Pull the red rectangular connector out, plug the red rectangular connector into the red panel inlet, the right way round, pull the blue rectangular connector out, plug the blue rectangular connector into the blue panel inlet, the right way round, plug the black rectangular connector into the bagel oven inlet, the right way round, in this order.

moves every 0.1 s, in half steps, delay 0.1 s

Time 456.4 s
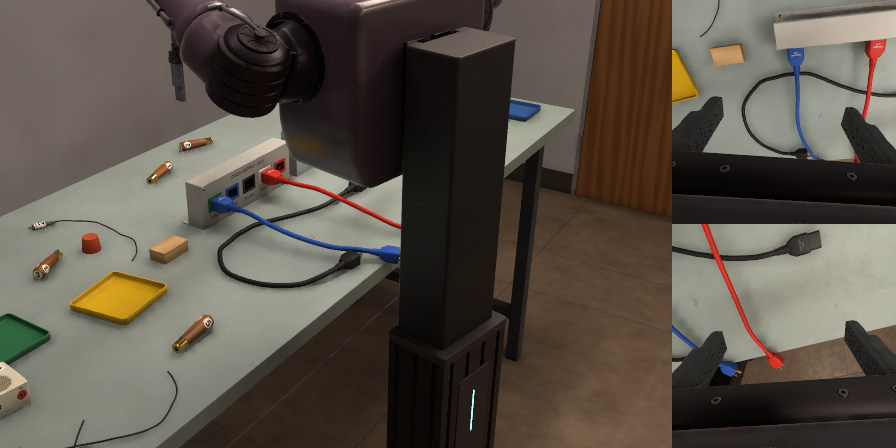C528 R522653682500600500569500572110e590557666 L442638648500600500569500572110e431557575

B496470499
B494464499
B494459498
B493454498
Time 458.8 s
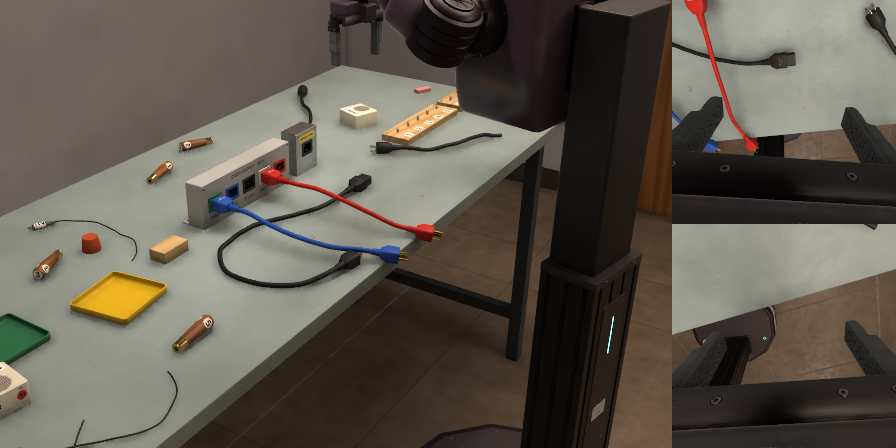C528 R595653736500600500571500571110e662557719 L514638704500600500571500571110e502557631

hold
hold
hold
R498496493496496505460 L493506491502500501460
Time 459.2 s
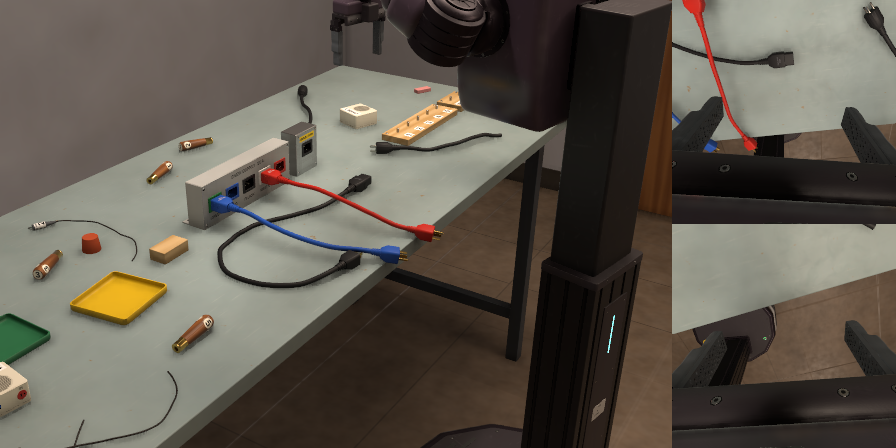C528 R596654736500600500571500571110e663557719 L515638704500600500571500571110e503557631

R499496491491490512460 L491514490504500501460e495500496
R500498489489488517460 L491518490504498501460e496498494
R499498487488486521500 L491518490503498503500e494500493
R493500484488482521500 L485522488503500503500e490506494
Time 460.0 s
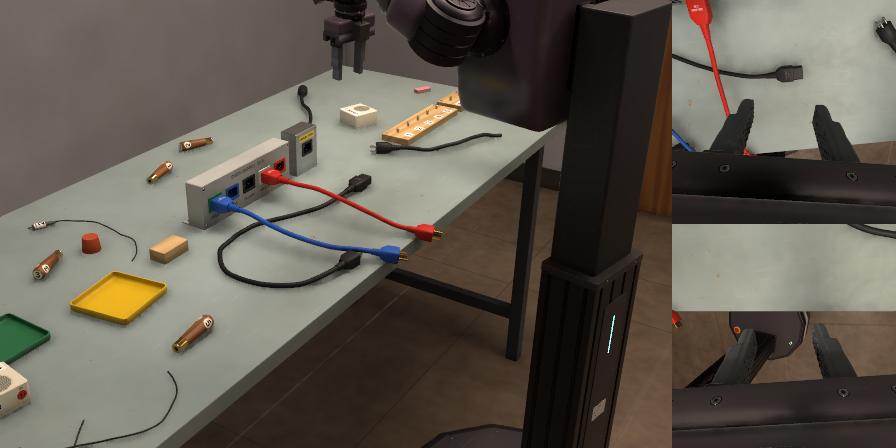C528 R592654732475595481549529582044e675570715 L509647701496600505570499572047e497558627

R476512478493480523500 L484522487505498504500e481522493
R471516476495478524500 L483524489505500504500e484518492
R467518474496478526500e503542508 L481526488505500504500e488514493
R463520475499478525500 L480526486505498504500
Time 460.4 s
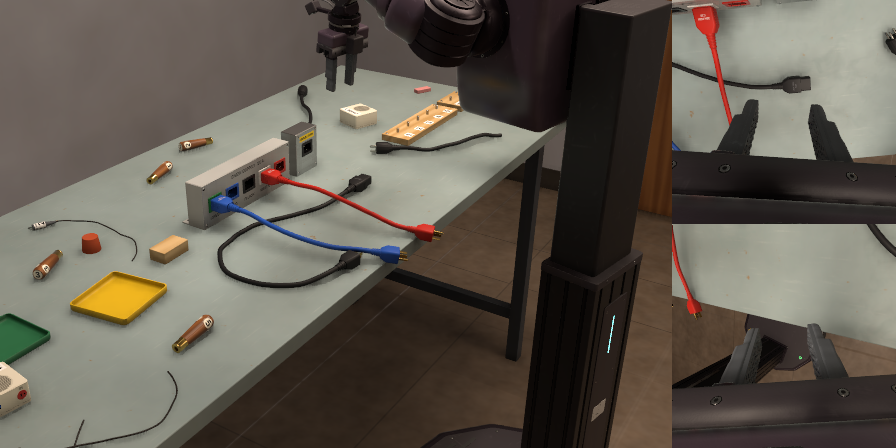C528 R585658727462588471529541587042e677575715 L505653699493599509569499572046e493561624

R461522474499478523500 L479522488505498504500
R461524474501480520500 L479524488505498504500
R462522477503480519500 L479524488505498504500
R462524477503480519500 L479524488505498504500
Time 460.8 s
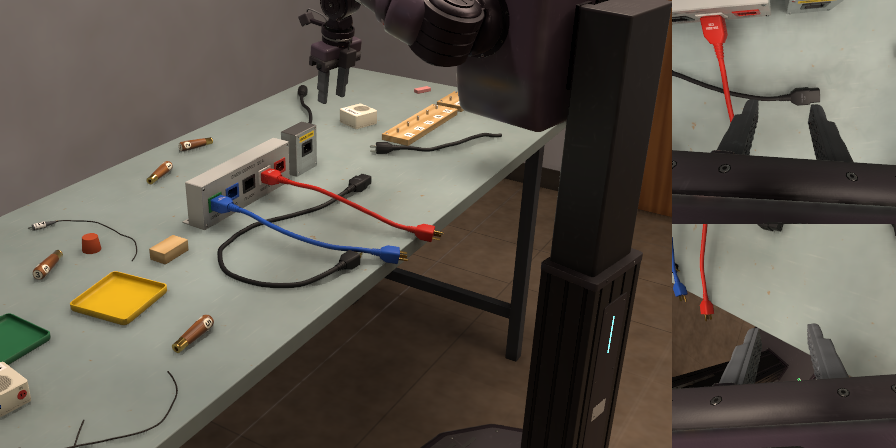C528 R576663722453581464507544590042e677591717 L500658697490599512568498573046e490564621

R460526476506480517500 L477522487505498504500
R456526476508478518500 L477524487507498505500
R453526477509478516500 L477524487507498505500
R452528479509478514500 L477524487505498504500
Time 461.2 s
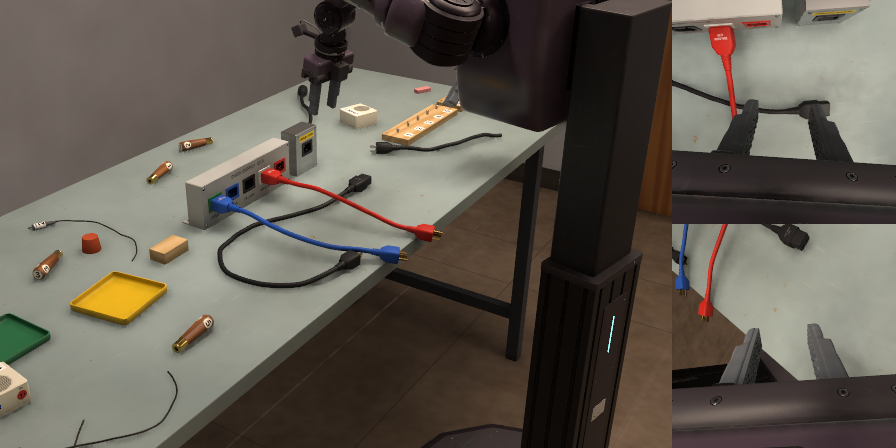C528 R566669718449575459485539591042e672609718 L496664695486598516567497574046e487567618

R452530481509478514500 L477522489505498504500e484530487
R451532483509476514500 L477522489507498505500e479542483
R449532482512476513500 L475522488507496505500e479544481
R448532484513476511500e442532512 L475522488507496505500e483538483
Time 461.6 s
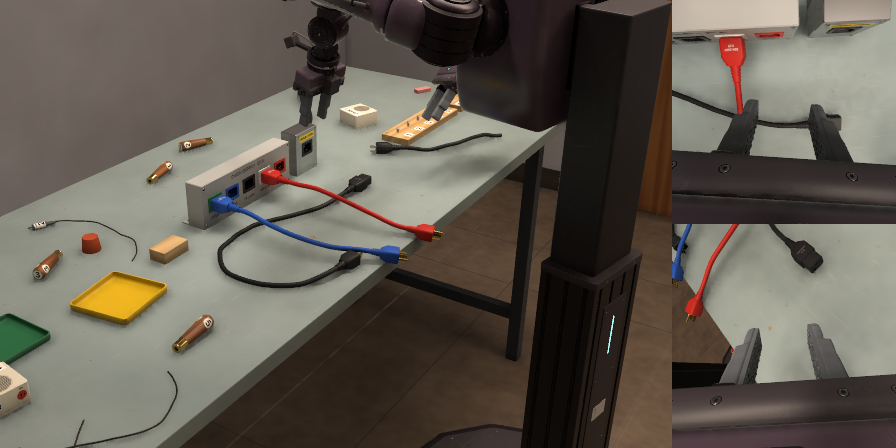C528 R555676714448573455465530589042e662622719 L490669693483597520566497575046e483573614

R450532485513474510500e437524514 L475522488507496505500e489528483
R449530487513474510500e435514518 L473520487506496507500e489528483
R451532489513474510500e433510517 L469524486506496507500e488536480
R449532493516472508500 L463526485507494509500
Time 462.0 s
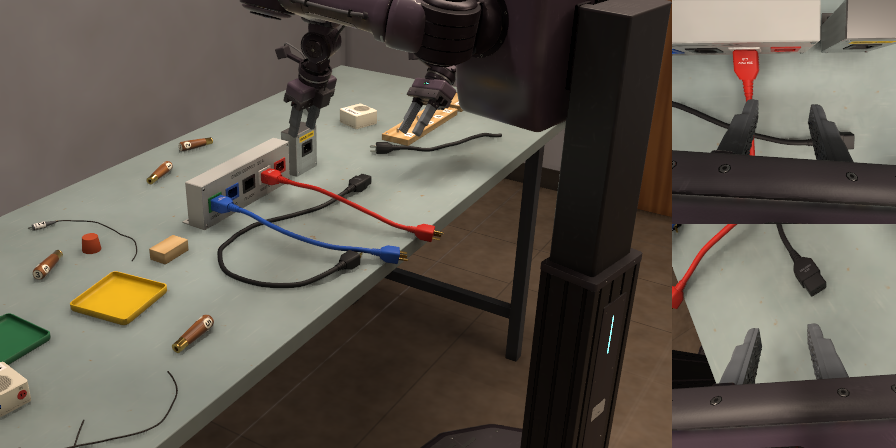C528 R543684712452573452445518582042e649627722 L484675691478595523563496577046e479580609

R449532493517472507500e421504514 L458526486508492512500
R451530494516472504500e419492515 L459528484506492511500
R454528497516472502500e418492511 L463528485505490510500
R460526499514474501500e422488508 L475524488503490510500
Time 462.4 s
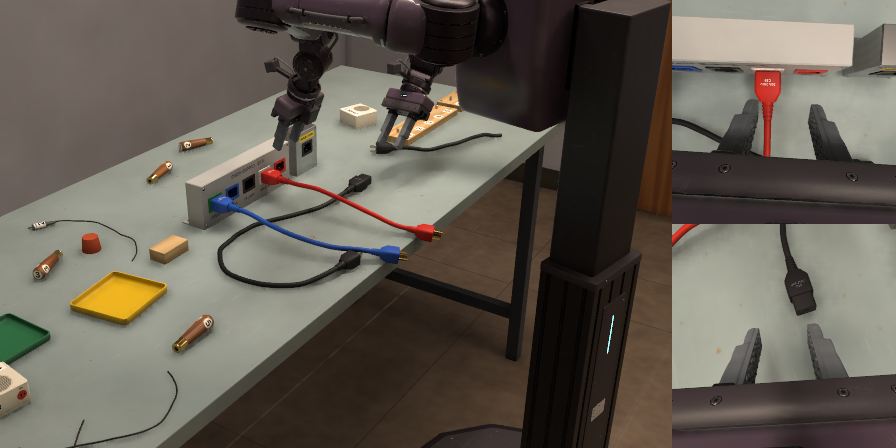C528 R532691711460577450428506569042e633628725 L475681688469592526559497581046e477585605

R465522501513476501500e427482506 L487518489500494506500e500524504
R473516502511482500500e437484503 L495510491499496504500e500526500
R480512501509486499500 L498506495e497520501
R490506498 Le499512502
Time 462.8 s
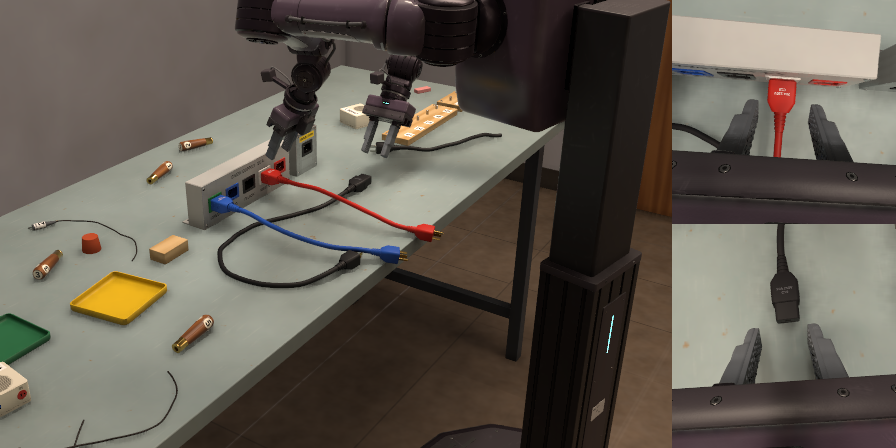C528 R524696712468581451417501556042e618625726 L472685686464590524555499583046e477589605

hold
L503498497
hold
hold
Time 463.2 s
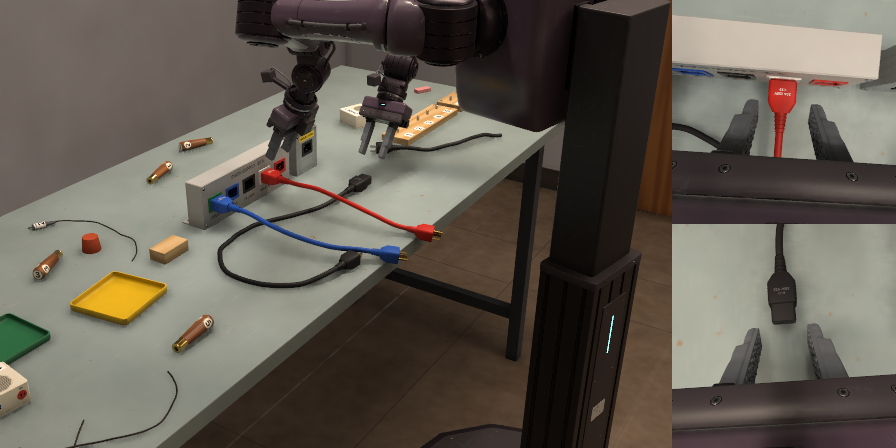C528 R523697712469582452416500555042e615624726 L472685686464590524555500583046e477590605

hold
L501498496
R503496497
hold
hold
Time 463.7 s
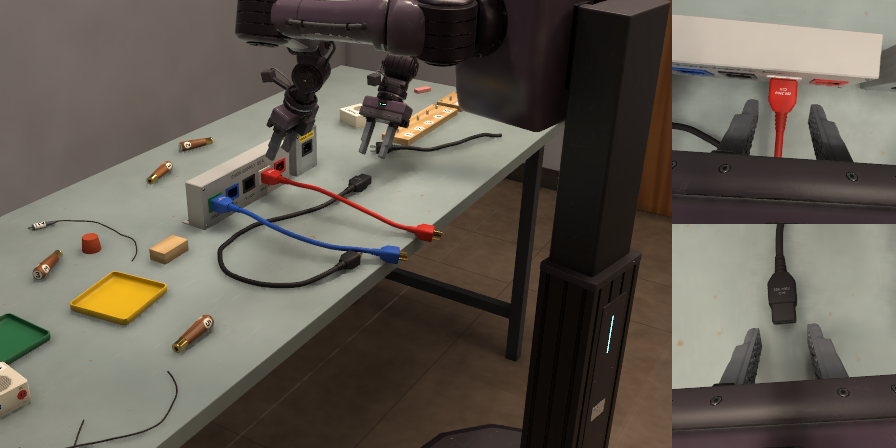C528 R524697712469582452416500555042e616624726 L472685686464590524555500583046e477590604

hold
L496518500
L490540505499500502500
L487550506
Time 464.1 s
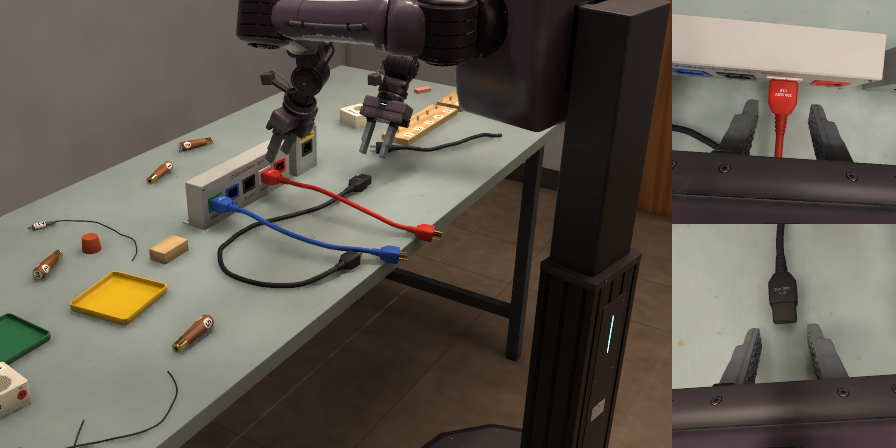C528 R524697712469582452416500555042e616624726 L471688686464590524555500583046e477591605

L486550509502498501500
R501498496 L486544508
L490534505e508536507
L492524503
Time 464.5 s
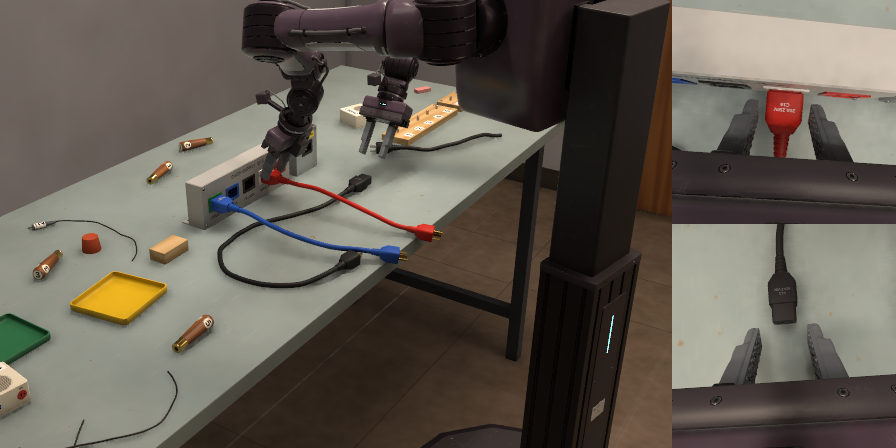C528 R524697711469582452416500555042e616624726 L467699689463590524554500584046e478598608

L495516502
L497506501
L501502498
hold
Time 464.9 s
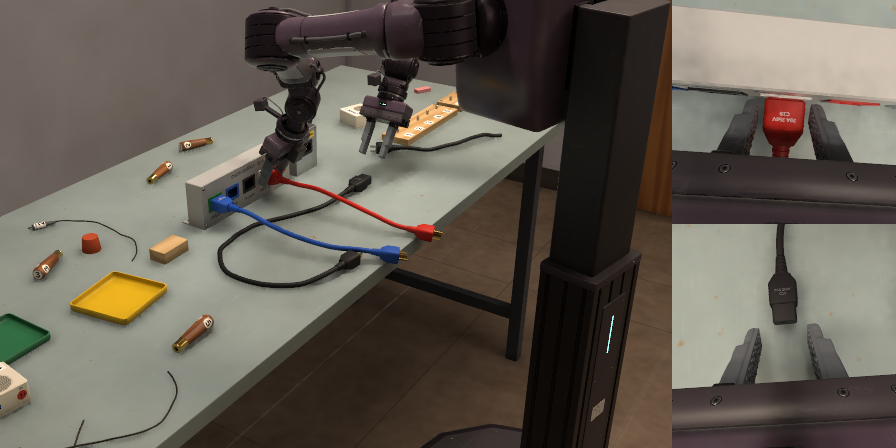C528 R524697711469582452416500555042e616624726 L466702689463590524554500584046e479601608

L501498496500500500460
L501498496500500500460
L501498498500500500460
hold
L503498499500500500465
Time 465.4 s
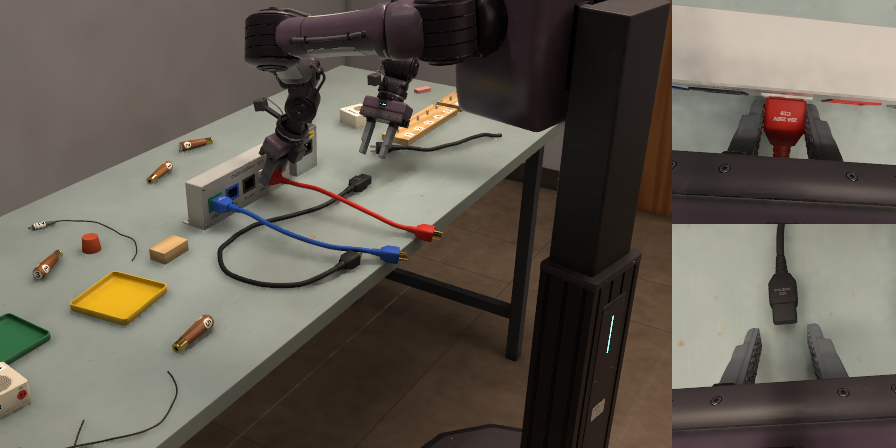C528 R524697711469582452416500555042e616624726 L466702689463590524554500584033e479602608

hold
L503498497
L509498493
L515498489
R503498497 L521498485
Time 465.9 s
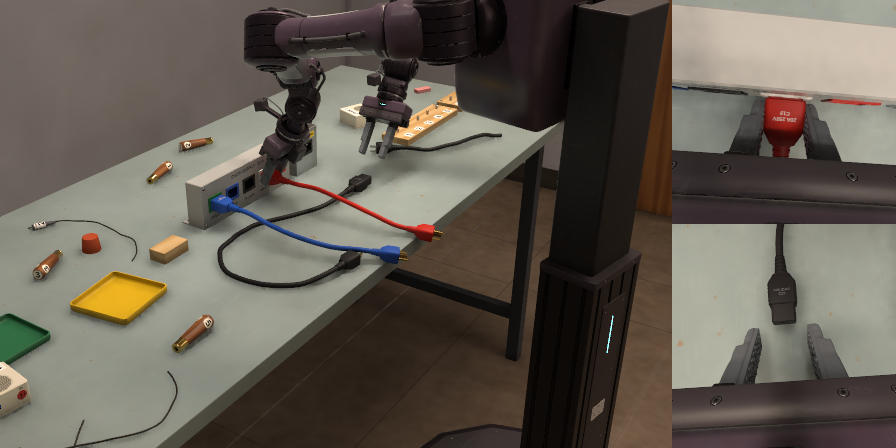C528 R523697712469582452416500555042e616624726 L466702689463590524554500584033e479602608

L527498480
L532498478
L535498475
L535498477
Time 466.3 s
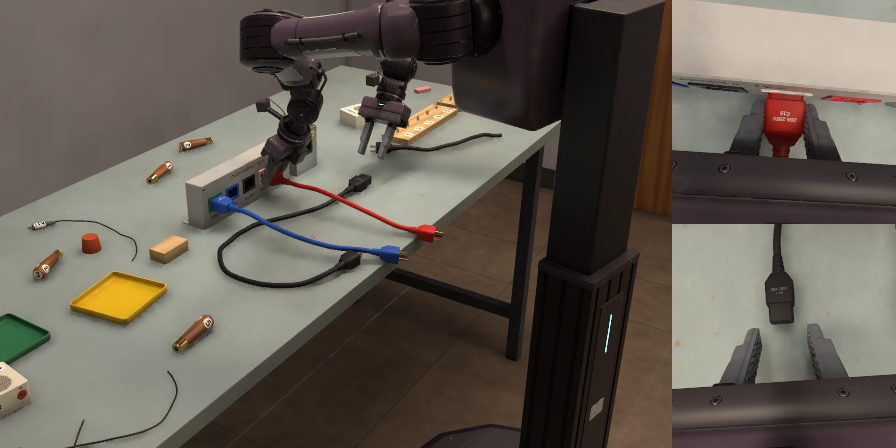C528 R523697712469582452416500555042e616624726 L467702689462589525554500584033e478602607

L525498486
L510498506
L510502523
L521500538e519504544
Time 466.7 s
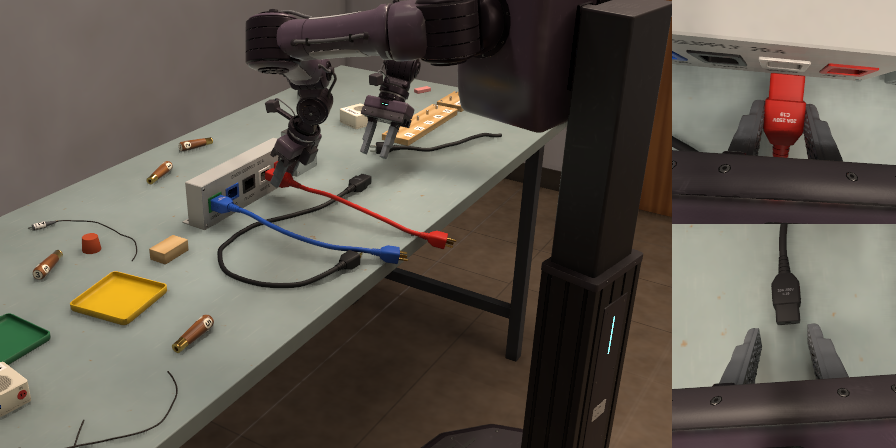C528 R524696711468582452416500555042e616624726 L473702687463590524554500584034e479602607

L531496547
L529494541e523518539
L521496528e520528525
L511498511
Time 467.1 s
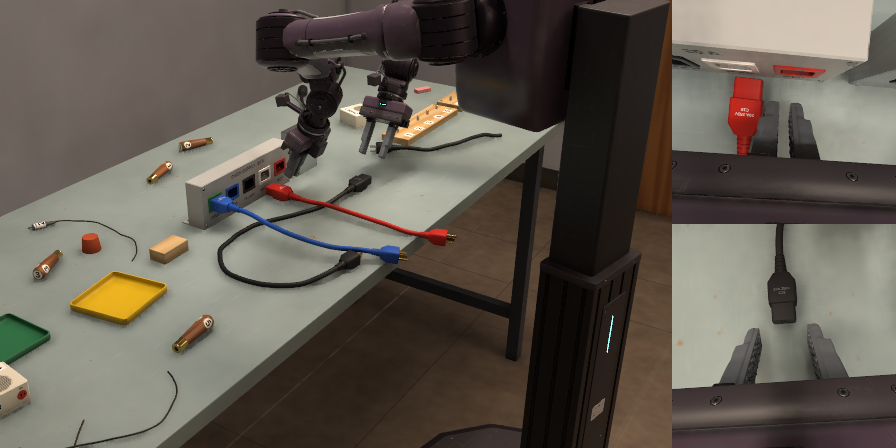C528 R524697712469582452416500555042e616624726 L478702697463590524554500584002e483604615

hold
hold
L496498483500502500540
L493494469500502500540
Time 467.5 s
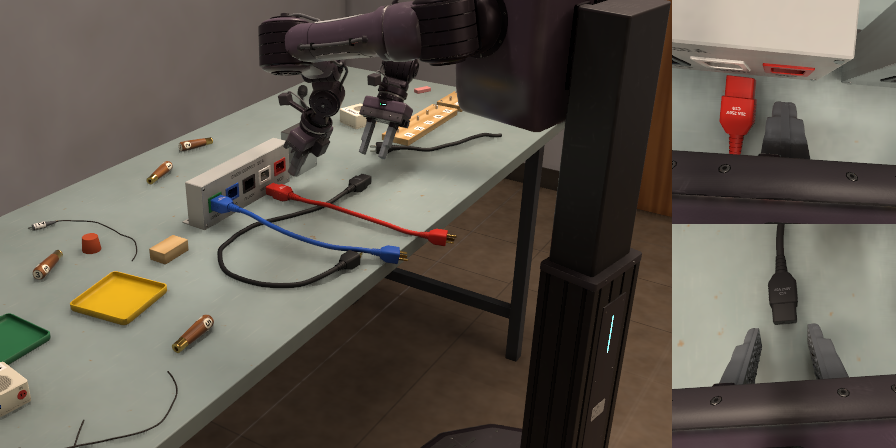C528 R524697711469582452416500555042e616624726 L479702698463590524555500584000e484606616

L488492454500504500540
L484492448500506500540
L486494458500504500537
L493496474
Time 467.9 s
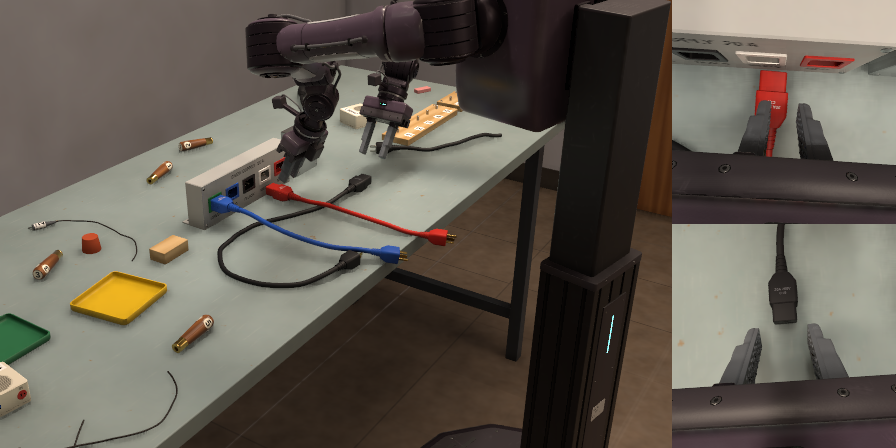C528 R524697711469582452416500555042e616624726 L476701688464590525557500582030e479604608

L498498489
L501498496
hold
L501498498
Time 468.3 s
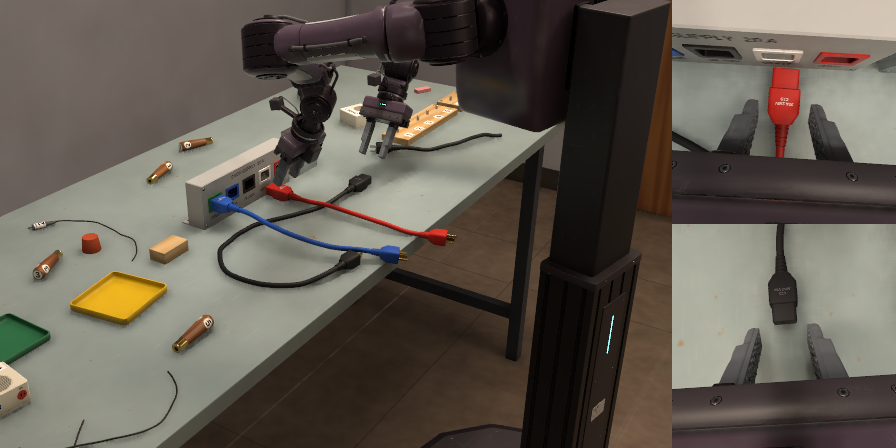C528 R524697711469582452416500555042e616624726 L475701686464590525557500582046e478604604

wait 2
L498516499503500503500
L495532502505500504500e506516507
L492538503503500503500e508514514
L491534505
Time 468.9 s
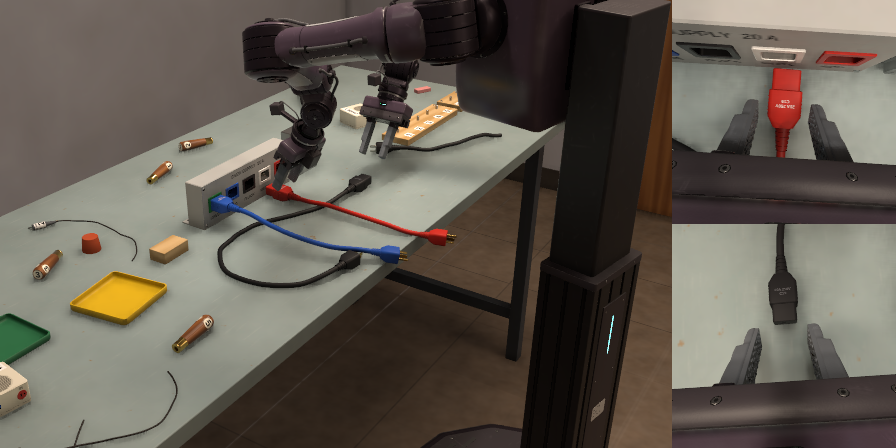C528 R524697711469582452416500555042e616624726 L474705687462589527557500582046e479606605

L493526506
L494518504502500501500
hold
L501500498
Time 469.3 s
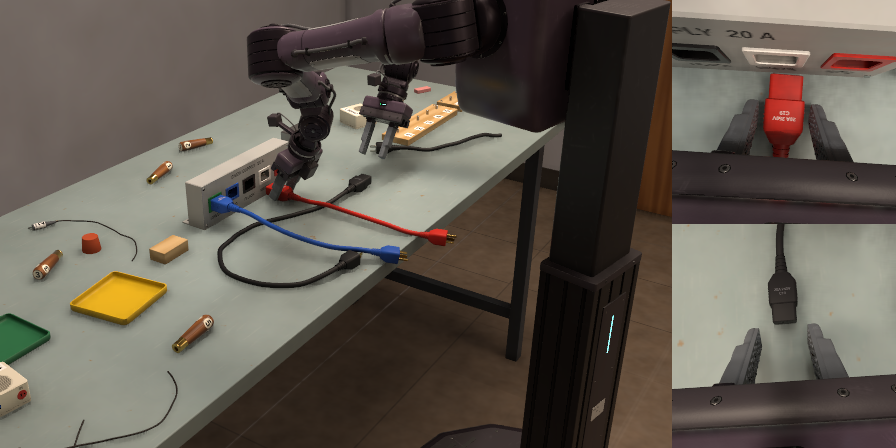C528 R524697711469582452416500555042e616624726 L472711688462588527557500582046e480608607

L501498498
L501498498500500500460
L501498498500500500460
L501498498500500500460
hold
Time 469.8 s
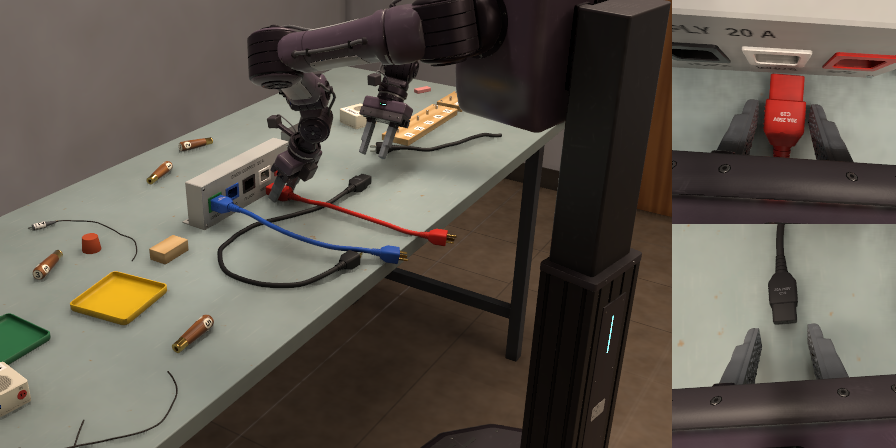C528 R524697711469582452416500555042e616624726 L472711688462588527557500582046e480609607

L501498498500500500465
hold
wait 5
L504494501
L509490506
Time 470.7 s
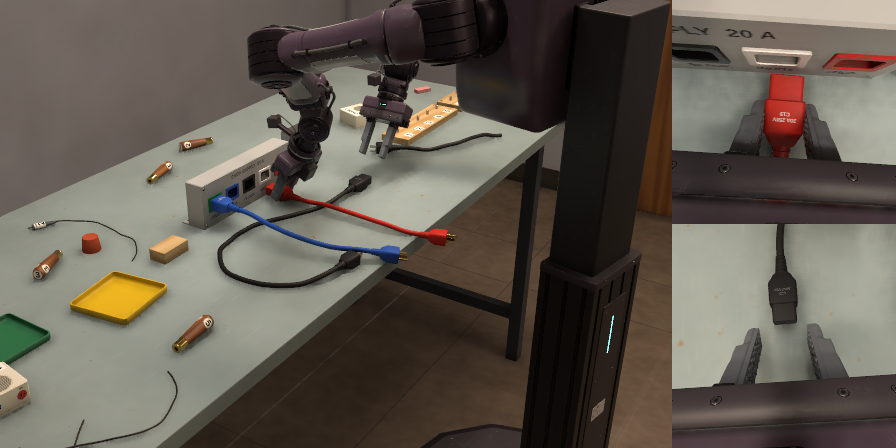C528 R524697711469582452416500555042e616624726 L472711688462588527557500582033e480609607

L510488508
L512486509498498499500
L515482512499498497500
L517478517499498497500
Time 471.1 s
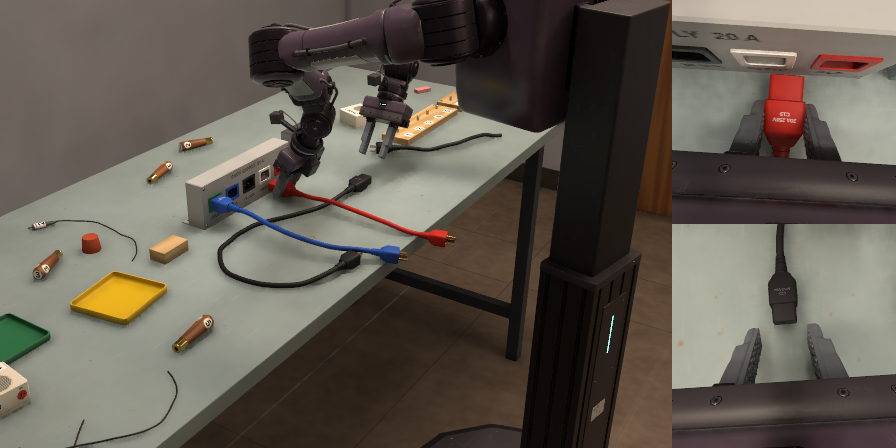C528 R524697711469582452416500555042e616624726 L474709690462589527557500582033e481608608

L518474524499498497500
L518474524496496499500e515494534
L517476522e515492534
L513482516499498497500e510492523
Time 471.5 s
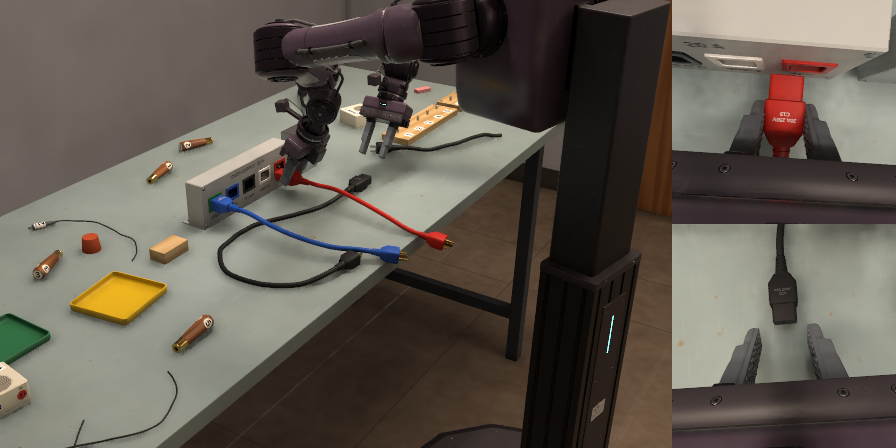C528 R524697711469582452416500555042e616624726 L478704695463590525556500583033e483607613

L506490507e506500511
Le504502506
L499498497
hold
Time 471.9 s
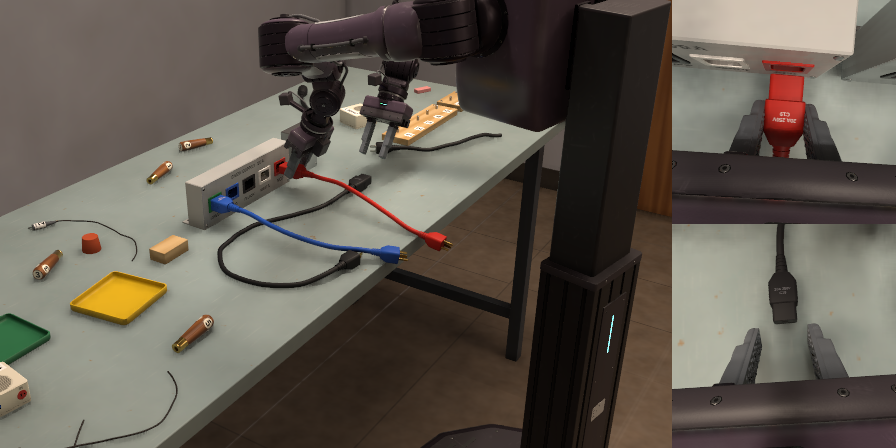C528 R524697711469582452416500555042e616624726 L479702698464590524555500584033e484606616

hold
L497498501
L494498504502498501500
L491498505
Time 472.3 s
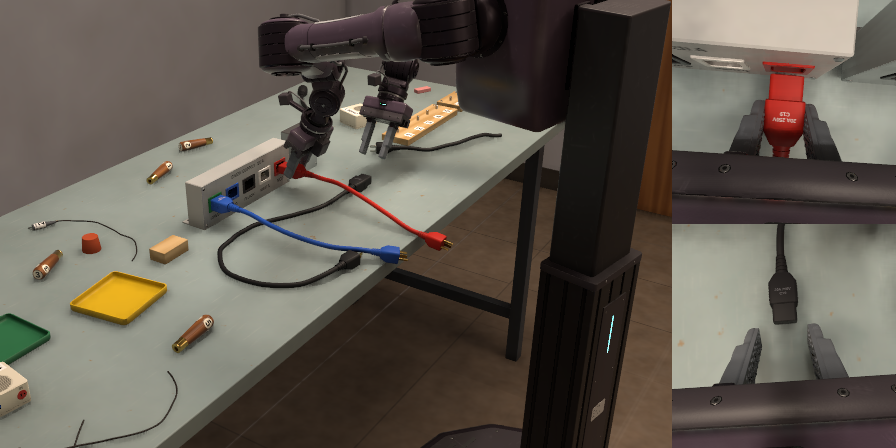C528 R524697711469582452416500555042e616624726 L479702698464590524555500583033e484606616

L489496506
L484494509
L479494511501498503500
L479494511
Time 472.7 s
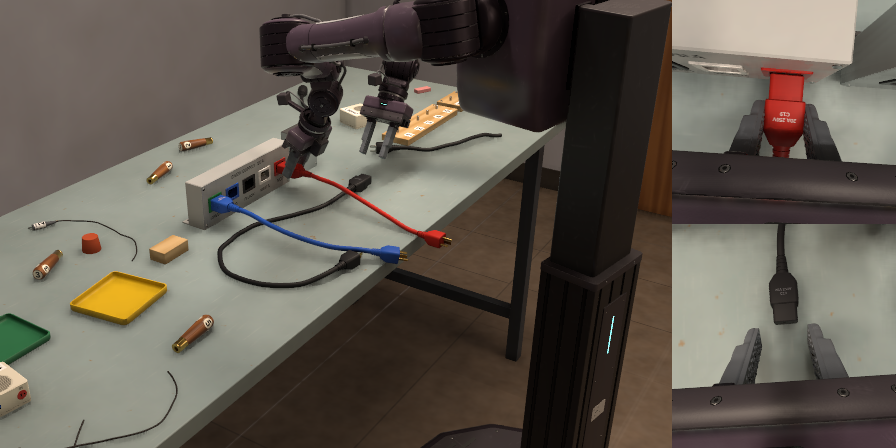C528 R524696711469582452416500555042e616624726 L478702699464590524555500583033e484607617

hold
hold
hold
hold
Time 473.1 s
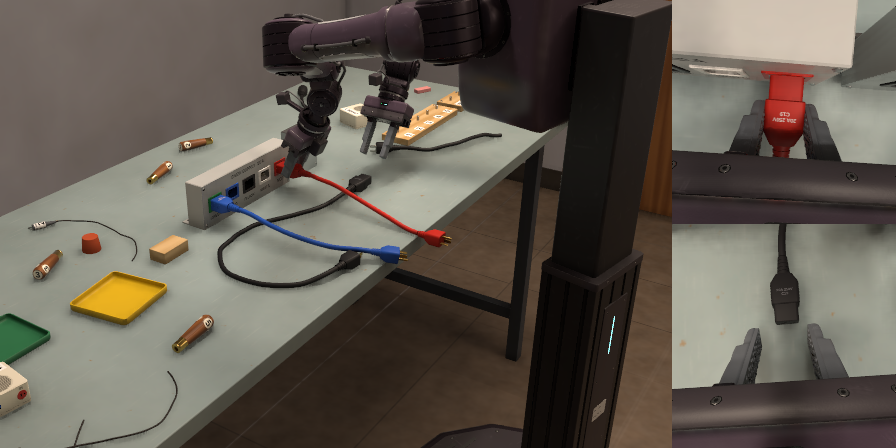C528 R524696711468582452416500555042e615624726 L478702699464590524555500583033e485607617

L478494513505498504500
L472492517
hold
hold
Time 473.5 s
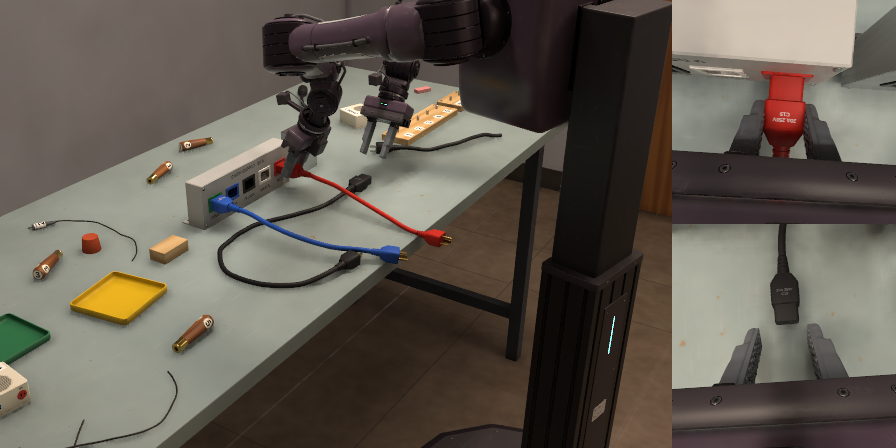C528 R524696711468582452416500555042e615624726 L477702699463590524556500583033e485607617

L477492515505496504500
hold
hold
hold
